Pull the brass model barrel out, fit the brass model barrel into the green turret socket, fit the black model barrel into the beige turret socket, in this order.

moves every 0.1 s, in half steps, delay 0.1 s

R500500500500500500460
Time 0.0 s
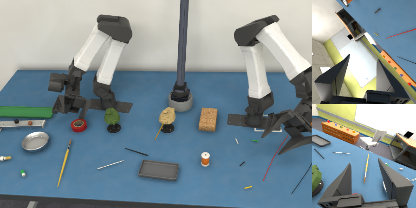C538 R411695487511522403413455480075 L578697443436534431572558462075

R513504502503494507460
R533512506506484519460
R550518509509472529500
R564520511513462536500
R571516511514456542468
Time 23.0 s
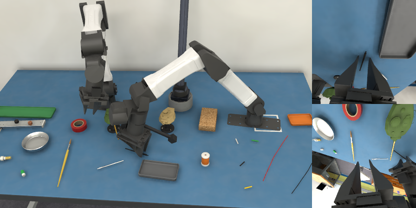C538 R426689484479593469592530527028 L466722469470595509455494411028

L502504501501500498500
L501500498500500500500
hold
hold
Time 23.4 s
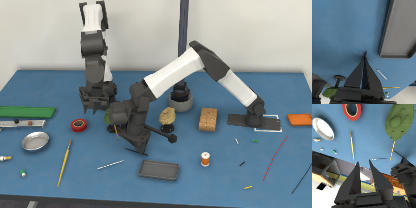C538 R426689484479593469592530527028 L466722468470595509455494411004

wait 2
L508472503501496498500
L513444502504488498500
L514426500506474499500
L512416496507458505500
L505420496508446510500
L504436498508436513500
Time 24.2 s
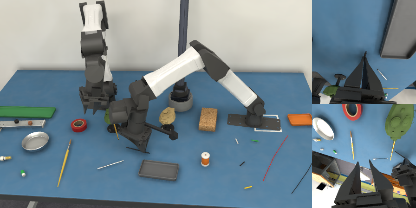C538 R426689484479593469592530527028 L468719469472595510459497409004

L505450496510430514500
L508466499510426514500
L512480504514426512500
L514484505514426512500
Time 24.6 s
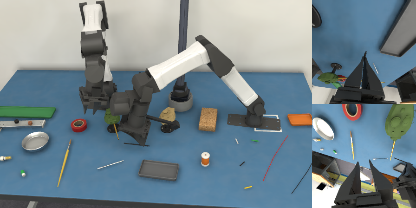C538 R426689484479593469592530527028 L469712469466594505485500401004

L511480505514426515500
L508474503515428518500
L508472503515428518500
L506470502515430518500
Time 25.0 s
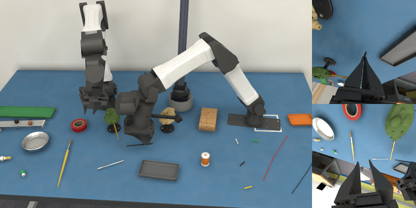C538 R426689484479593469592530527028 L472713471464593502510506401004

L505472503515430518500
L507474505516432519500
L508476503516432519500
L510476502518432520500
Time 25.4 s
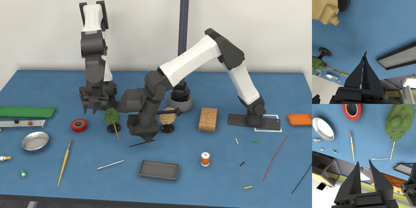C538 R426689484479593469592530527028 L473711472459591498535513407004

L509476501518432520500
L507476500518432520500
L507476500519434521500
L507476500519434521500
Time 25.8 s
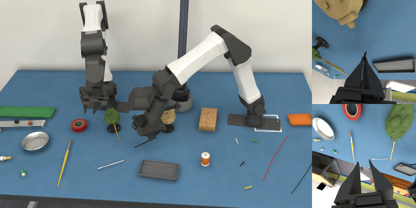C538 R426689484479593469592530527028 L476710474456590494556522420004

L507476500521434522500
L509476501520434524500
L509476501520436524500
L510478502520438524500
